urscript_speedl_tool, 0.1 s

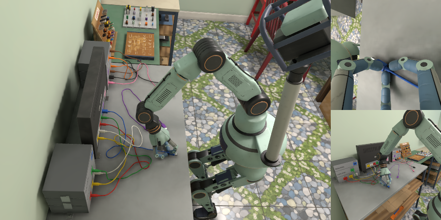R 121 1117 776, 49 85 -20, -79 52 32, 15, tips 0 -15 132, 13 8 133, -13 8 133. Base. Camera 1123, 7 73 68, 100 -9 0

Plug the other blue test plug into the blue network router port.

speedl(in_tool([0.000, 0.000, 0.000, 0.00, 0.00, 0.00]), a=5)
rq_move(236)
set_thumb([0.000, 0.000, 0.000])
set_index([-0.009, 0.005, -0.002])
set_middle([-0.036, 0.028, 0.000])
set_base([0.000, 0.000, 0.00])
